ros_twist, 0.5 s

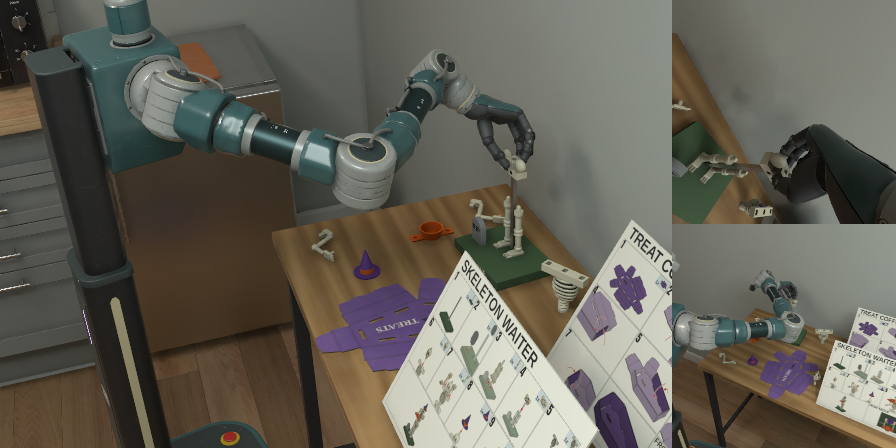R 643 -328 1038, -1 -54 -84, 100 -7 3, 16, tips 16 33 124, 22 64 125, 4 64 126, -12 58 122, -27 60 110. Base. Camera -353 -1643 1903, 36 78 -51, 88 -47 -8

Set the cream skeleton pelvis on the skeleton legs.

twist: {linear: {x: -0.001, y: 0.001, z: -0.108}, angular: {x: 0.00, y: 0.00, z: 0.00}}
gripper: {position: 0.001}
thumb: {thumb_x: -0.003, thumb_y: 0.000, thumb_z: 0.000}
index: {index_x: 0.000, index_y: 0.000, index_z: 0.000}
middle: {middle_x: 0.001, middle_y: -0.002, middle_z: -0.003}
ring: {ring_x: 0.000, ring_y: 0.000, ring_z: 0.000}
little: {little_x: 0.000, little_y: 0.000, little_z: 0.000}
cmd_vel: {linear: {x: 0.000, y: 0.000}, angular: {z: 0.000}}
